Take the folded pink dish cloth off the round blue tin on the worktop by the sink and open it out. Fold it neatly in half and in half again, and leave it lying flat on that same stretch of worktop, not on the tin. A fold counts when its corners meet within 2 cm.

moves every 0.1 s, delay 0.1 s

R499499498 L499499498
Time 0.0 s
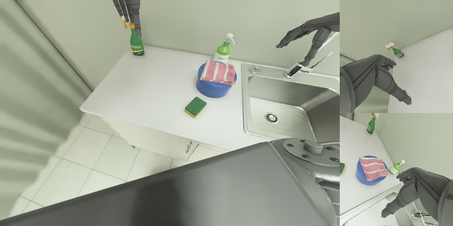C559 R593549337500600500473500596081t513490603i518589604m503590605r489590602l476588586e618514243 L474535346500600500527500404080t513510603i518411604m503410605r489410602l476412586e426487270

hold
Li501500500r500509501l500502501
Lm501500500r500536496l502520506
Li502500500m502500500r502554473l505545497
Lr502545457l506552474
Lr502522461l504535460
Lr501504479
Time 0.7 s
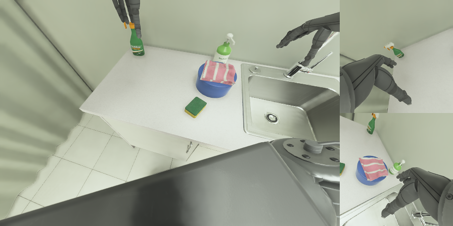C559 R593549337500600500473500596081t513490603i518589604m503590605r489590602l476588586e618514243 L474535346500600500527500404080t513510603i519411604m505410605r491463579l480455584e426487270

R499499499 Ll500501486
Ll501500498
Lr500500497l500499498
Ri501500500r500491501l500498501 Lr500499497
Rm501500500r500464495l502480506
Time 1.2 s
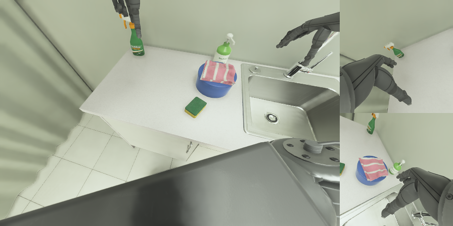C559 R593549337500600500473500596081t513490603i518589604m503590605r489590602l476588586e618514243 L474535346500600500527500404080t513511603i520411604m505410605r492467557l482468552e426487270

Ri502500500m502500500r502446473l505455497 Lr500500499
Rr502455456l506448474
Rl504465460
Rr501496480
Rl500499487
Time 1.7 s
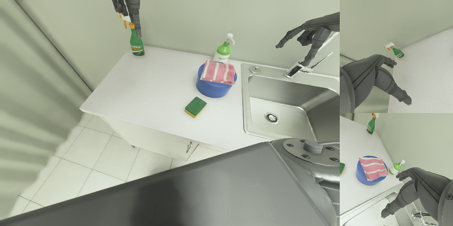C559 R593549337500600500473500596081t513490603i520589604m505590605r491533561l482532559e618514244 L474535346500600500527500404080t513511603i520411604m505410605r492466556l482467550e426487270

Ri500499500r500501495l500501495 L499500499i500501500
R494502504500502500500t500506501i500491501m500494500 L494505498500502500500t500494501i500509501m500506500
R485506512500505500500t500511501i500486501m500488500 L485514497501506500500t500489501i500514501m500512500
R474512523500509500500t500511501i500486501m500488500 L473524496501510500500t500489501i500514501m500512500
R464517531500512500500t500512500i500488500m500488500 L463534495501514500500t500488500i500512500m500512500
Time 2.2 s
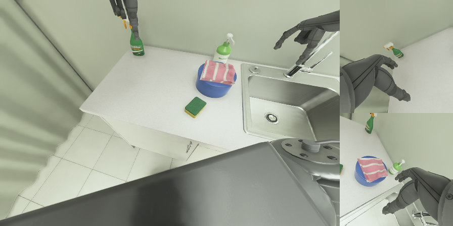C559 R590550340500600500476500597070t513497604i520578605m505582605r492534555l482533550e617514246 L472537346500600500523500403070t513503604i520422605m505418605r492466556l482467550e424488270

R459519536501513500500t500512500i500489500m500488500 L457539495500516499500t500488500i500511500m500512500e454520492
R457521538501514500500t500513500i500489500m500488500e487484553 L456542494500517499500t500487500i500511500m500512500
R457521539501515500500t500512500i500495500m500489500e480481556 L456542493501517500500t500488500i500505500m500511500
R457521539501515500500t500504500i500496500m500495500e472477559 L457542492501517500500t500496500i500504500m500505500
R457521540501515500500t500503500m500496500e464476560 L456542493501517500500t500497500m500504500
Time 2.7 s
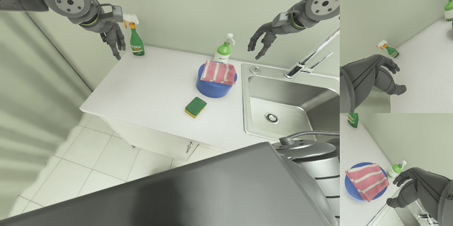C559 R574559356500600499497501600037t513514605i520564606m505564605r492534555l482533550e613507265 L455554344500600502499502400037t513486605i520436606m505436605r492466556l482467550e405496266

R456521540502515500500t500502500i500497500e456475559 L455542493501517500500t500498500i500503500
R456522540502515500500t501513497i500492498m500493498r500500498l501500498e451481559 L455543494501517500500t501487497i500508498m500507498r500500498l500500498
R455523539502515501500t500501500i500499500m500499500r500499500l501500500e454495559 L456542494501517500500t500498500i500501500m500501500r500499500l501500500e463545485
R459528535501514501500t500499500r500500501e465513556 L457541494501517500500r500500501e466548485
R467536529501511501500i500504501r500500501l500500501e475526551 L459539494501516500500i500496501m500497501r500500501l500500501
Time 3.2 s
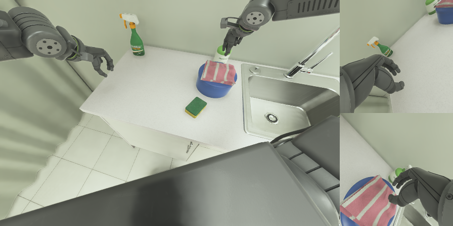C559 R556569373501600499519500598026t513521604i520559605m505560605r492533555l482533549e596498290 L436573342501600503474503404025t513479604i520441605m505441605r492466555l482467550e388511259

R478540520501507501500e483527539 L465534494501514500500
R490539510 L472526495500511500500
R497529502 L482517496500507500500
L491508497500504500500
hold
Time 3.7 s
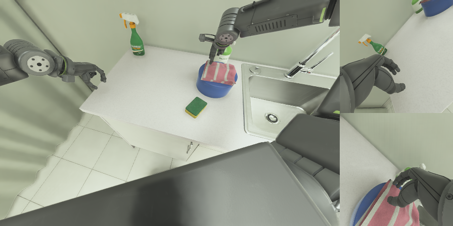C559 R548584379500600500527500596032t513517604i520561606m505561605r492534556l482533550e589507305 L423585340502600503458504410032t513483605i520439606m505438605r492466556l482467550e379525253

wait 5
L501499498
hold
hold
R501499499
L500499499
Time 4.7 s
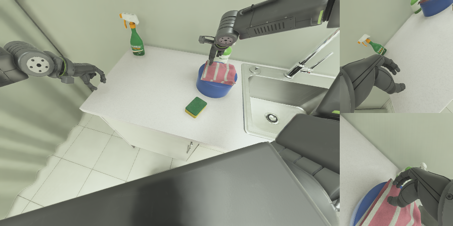C559 R548584380500600500527500596032t513517604i520561606m505561605r492534556l482533550e588507305 L423585340502600503457504410032t513483605i520439606m505438605r492466556l482467550e378526253

hold
R500500498
R501503498
R501505497
R502506498
R502506498
R502506498500501500500
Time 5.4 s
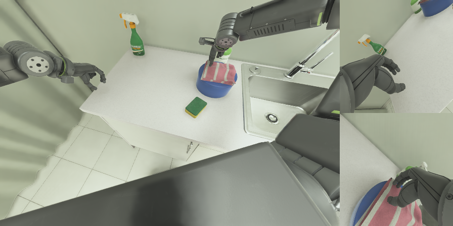C559 R549586379500600500527500596032t513517604i520561606m505561605r492534556l482533550e589508305 L423585340502600503457504410032t513483605i520439606m505438605r492466556l482467550e378526253

R502506497
R501505498
R501504498
R501504499
R501504499
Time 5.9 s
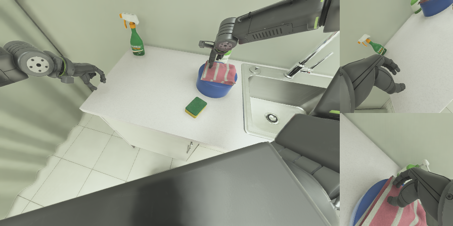C559 R549588379500600500527500596032t513517604i520561606m505561605r492534556l482533550e589509306 L423585340502600503457504410032t513483605i520439606m505438605r492466556l482467550e378526253

R500504499
R500503499
R500503499
R500504499
R500504499
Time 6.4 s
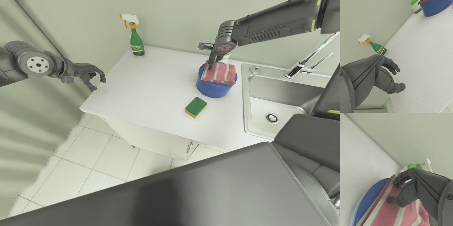C559 R549590379500600500528500596032t513517604i520561606m505561605r492534556l482533550e589510307 L423585340502600503457504410032t513483605i520439606m505438605r492466556l482467550e378526253

R500504499
R500499499
hold
Rt500500501
hold
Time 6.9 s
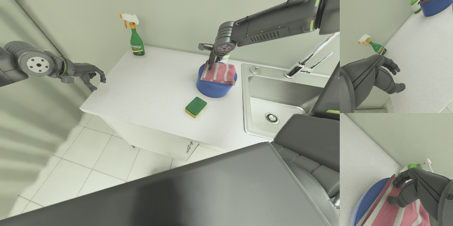C559 R549590379500600500528500596032t512517604i520562606m505561605r492534556l482533550e588510307 L423585340502600503457504410032t513483605i520439606m505438605r492466556l482467550e379526253

hold
hold
Rt501500500
Rt501504500i500496500m500497500
Rt500506500i500494500m500495500
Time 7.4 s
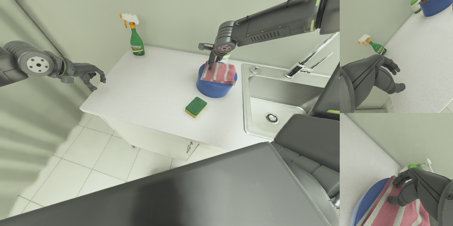C559 R549590379500600500527500596032t512517605i520561606m505561605r492534556l482533550e588510307 L423585340502600503457504410032t513483605i520439606m505438605r492466556l482467550e379526253

Rm500495500
Rt500507500i500494500m500495500
Rt500506500i500494500m500495500
Rt500507500i500494500m500495500
Rt500507500i500494500m500495500
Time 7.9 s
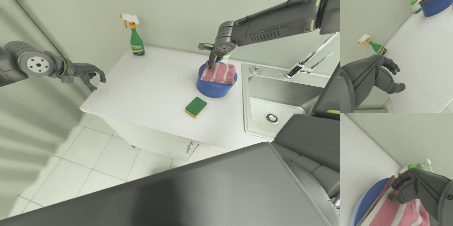C559 R549590379500600500528500596017t512524605i520553606m505554605r492534556l482533550e588510307 L423585340502600503457504410032t513483605i520439606m505438605r492466556l482467550e379526253

Rt500508499i500494500m500495500
Rt500508499i500493500m500495500
R501501499t500508499i500493499m500494500
Ri500492499m500494500
Rt500506500i500493498m500494500
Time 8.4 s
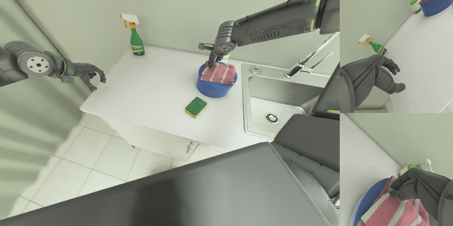C559 R549590379500600500528500596000t512533605i520545606m505547606r492534556l482533550e588510307 L423585340502600503457504410032t513483605i520439606m505438605r492466556l482467550e379526253

Rt501507499i499494498m500493499
Ri499496499m500497498
Rt501510497i498496499m500494497r500500499
Rt502514495i497493498m499492496r500500498l500500498
Rt502517494i497492497m499491496r500500497l501500498
